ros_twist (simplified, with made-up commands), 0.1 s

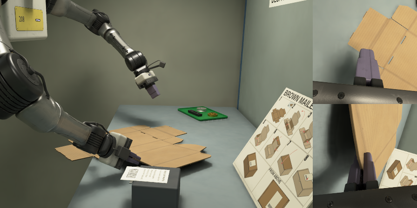R 439 -120 860, 66 52 -54, 34 44 83, 2. L 478 353 974, 54 -21 -82, -42 -91 -4, 0. Base. Camera 548 -1072 1253, -4 97 -22, 100 5 2

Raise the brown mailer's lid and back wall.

right_twist: {linear: {x: 0.138, y: 0.050, z: 0.000}, angular: {x: -0.01, y: 0.03, z: 0.70}}
right_gripper: {position: 0.000}
left_twist: {linear: {x: -0.088, y: -0.016, z: -0.085}, angular: {x: -0.39, y: 0.10, z: 0.42}}
left_gripper: {position: 0.000}
cmd_vel: {linear: {x: 0.000, y: 0.000}, angular: {z: 0.00}}
